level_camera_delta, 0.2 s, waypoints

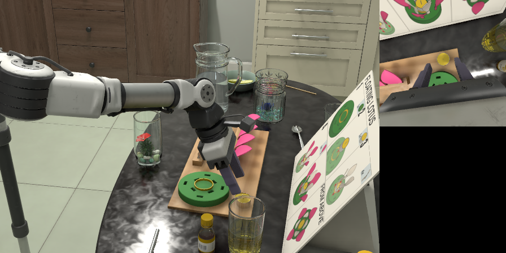R 105 673 981, 41 91 -8, -20 1 -98, 56. Camera 742, 0 48 88, 100 0 0

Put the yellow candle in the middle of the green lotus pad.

R505515499500500500500
